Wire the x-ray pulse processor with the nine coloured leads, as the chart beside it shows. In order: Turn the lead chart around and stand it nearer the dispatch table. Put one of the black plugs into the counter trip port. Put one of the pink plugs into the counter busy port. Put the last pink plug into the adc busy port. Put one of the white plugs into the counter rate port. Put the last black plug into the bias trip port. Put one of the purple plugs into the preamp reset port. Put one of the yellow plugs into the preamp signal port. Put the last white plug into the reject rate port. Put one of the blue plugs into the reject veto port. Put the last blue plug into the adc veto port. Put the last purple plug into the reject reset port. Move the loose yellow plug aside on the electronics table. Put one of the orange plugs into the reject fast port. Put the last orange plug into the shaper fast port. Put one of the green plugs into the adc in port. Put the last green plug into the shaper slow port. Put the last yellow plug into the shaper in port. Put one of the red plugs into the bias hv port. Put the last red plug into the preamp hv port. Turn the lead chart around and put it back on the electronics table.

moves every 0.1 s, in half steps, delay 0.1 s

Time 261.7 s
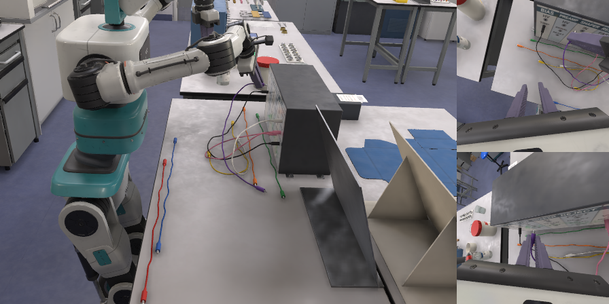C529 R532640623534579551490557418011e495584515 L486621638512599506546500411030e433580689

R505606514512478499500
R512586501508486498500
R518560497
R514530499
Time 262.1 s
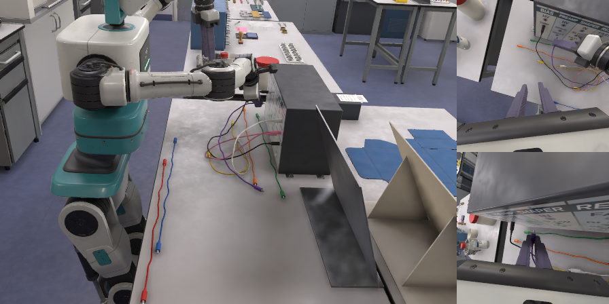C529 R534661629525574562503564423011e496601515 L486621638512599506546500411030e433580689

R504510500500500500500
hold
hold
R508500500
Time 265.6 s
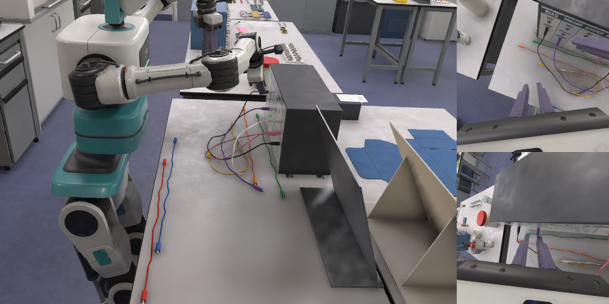C529 R534639615527577558500560420021e498587503 L489625637513599509556500417022e435579688

R455500376480510507500 L551564480506446494500
R455502376480510507500 L553564480506446492500
R455500376480510507500 L553564480506446492500e570484457
R455500374478510507500 L553566480506444494500e572486451
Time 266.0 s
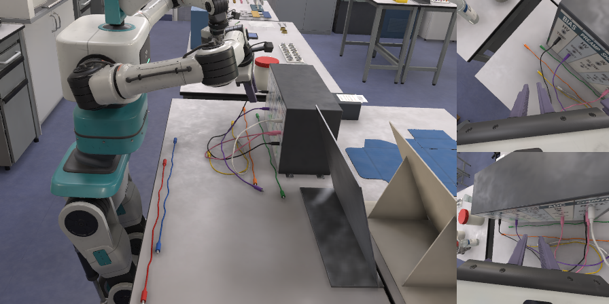C529 R524638588528585545493548413030e495578483 L500638633511598519584501445022e449575681

R455500374478510509500 L547568482508444496500
R455500376480512509500e465478426 L539570486508444496500
R455500376480512509500e461482426 L524572491508448496500
R453500374480510509500e457488428 L510572496508454496500
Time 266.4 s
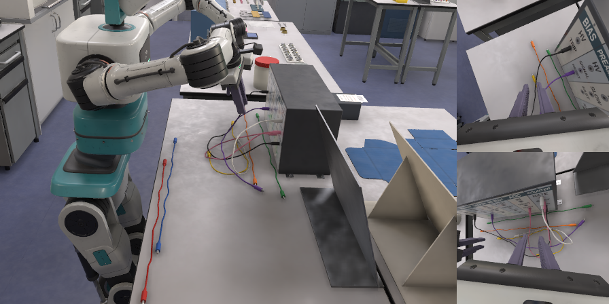C529 R515637561527592530483535408030e488572466 L510654629503596529599501485022e465574670

R453500374480510511500e453492428 L502562504504468498500
R453500374480512511500e449498430 L500548508502484498500
R453500376480512511500e447506432 L500526506500494498500
R455500376480512511500e443510433 L500508502
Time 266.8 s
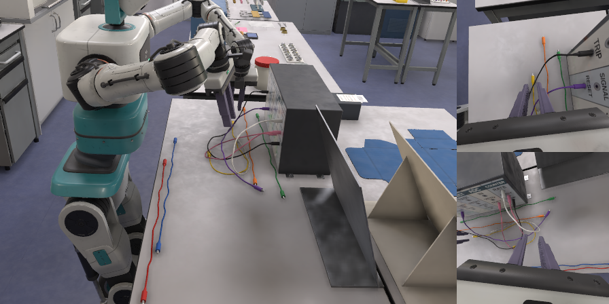C529 R505636533523596514474520406030e477571449 L511667629496594533599500511022e472579665

R457498378481512513500e441516437
R459498388484512511500e442520445
R466500410486508509500e454516462
R477500435488506507500
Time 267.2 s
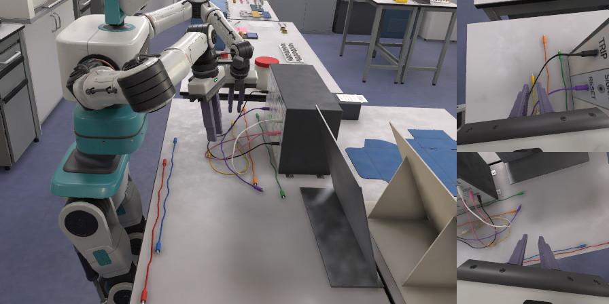C529 R495636507517599500465506407030e464575435 L511668629497595532599500511022e472580665

R487500465
hold
hold
hold
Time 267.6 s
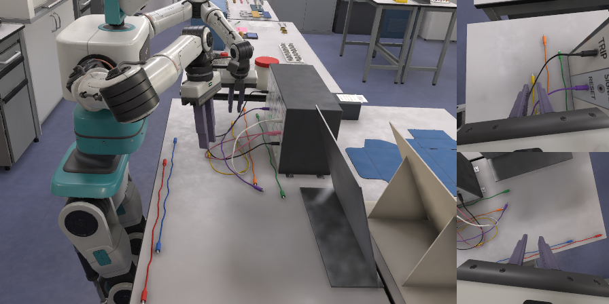C529 R492636498514599495462501407030e459577431 L511668629497595532599500511022e472580665

L500524508
L499548516
L497560520
L497560520
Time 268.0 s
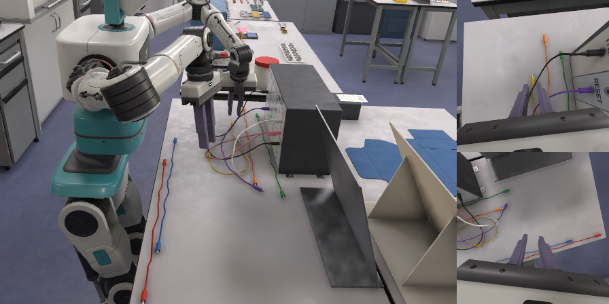C529 R492636498513599495462500407030e459576431 L511674631497595532599500511022e472582666

L497550516
L499536512
L500520506e502504498
hold
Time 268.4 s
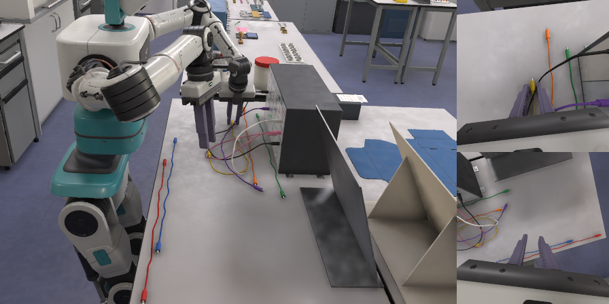C529 R492636498513599495462500407030e459576431 L511684635497594533599500511022e473588667

hold
L498502500500500502478
hold
hold
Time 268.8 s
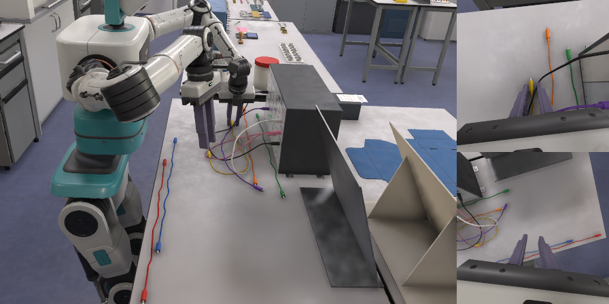C529 R492636498513599495462500407030e459577431 L511685635497594533599500511022e473587667

hold
hold
hold
hold
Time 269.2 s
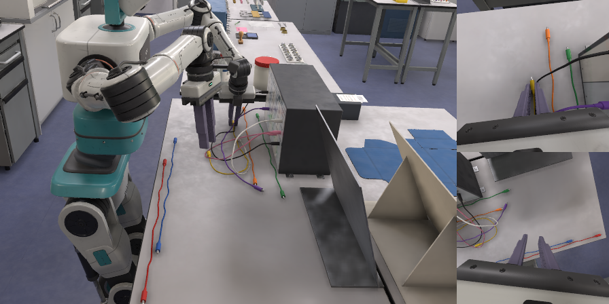C529 R492636498513599495462500407030e459577431 L511685635496594533599500511011e473588667

L500472490498502500500
L501442482498508500500
L501428486500528500500
L500428496502548502500
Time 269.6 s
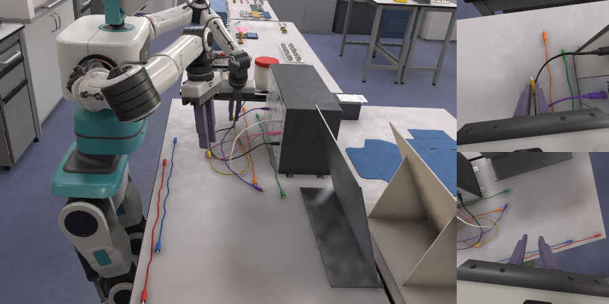C529 R492636498513599495462500407030e459577431 L511677633499595532600500505011e472585667

L500428500502556500500e465464523
L500428500500558500500e459464524
L500428500500560502500
L500430500500560502500
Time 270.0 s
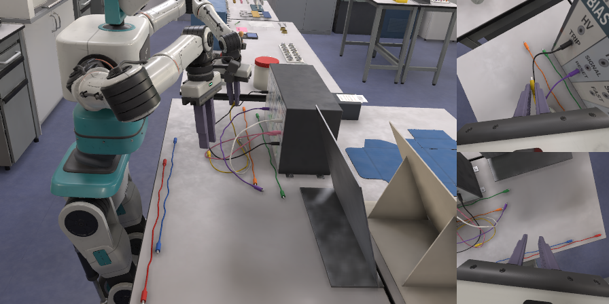C529 R492636498513599495462500407030e459576431 L511661632513595530593499463011e464577672

L506438500500558500500
L516446497502558500500
L536466492502558500500
L557486488500560500500e496500502
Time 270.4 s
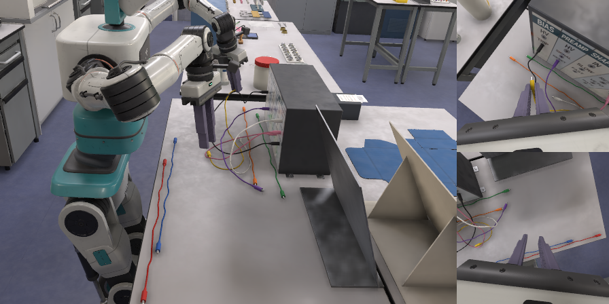C529 R492636498513599495462500407030e459576431 L513648632525594522567500426011e455575678

L567496489500560500500
L569500487500560500500
L559510488500558500500
L544520492500552498500
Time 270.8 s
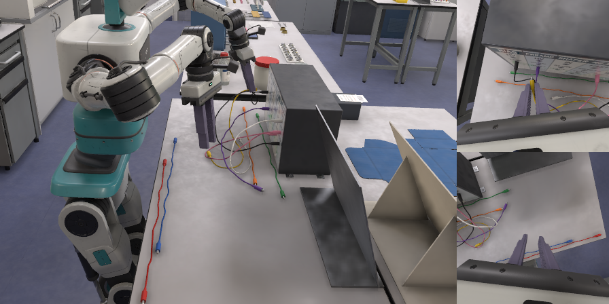C529 R492636498513599495462500407030e459576431 L528647629530595509527500404011e456576678

L532532497500534498500
R500500500 L524538499500518498500
L512526499
hold
